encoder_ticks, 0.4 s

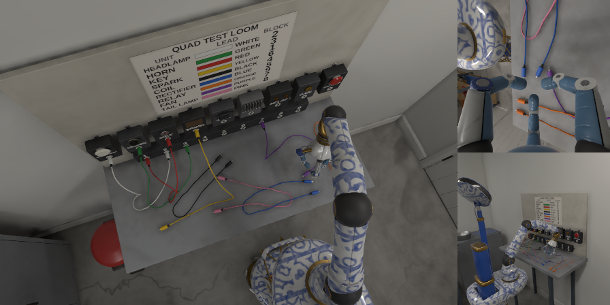R joints 3 33 -18 83 13 93 6, 455 -79 95, -41 23 -88, 77 -43 -47, 26, tips 0 -21 132, 18 11 133, -18 11 132. Torso joints 477. Base. Camera 256 315 1225, 30 -10 -95, -31 -95 0
2084,2424,1846,2998,2201,3109,2112,26,0,-21,132,18,11,133,-18,11,132,477,0,0,2048

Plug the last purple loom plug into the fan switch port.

2147,2474,1819,2966,2301,3134,2219,27,0,-21,132,18,11,133,-18,11,132,477,0,0,2048
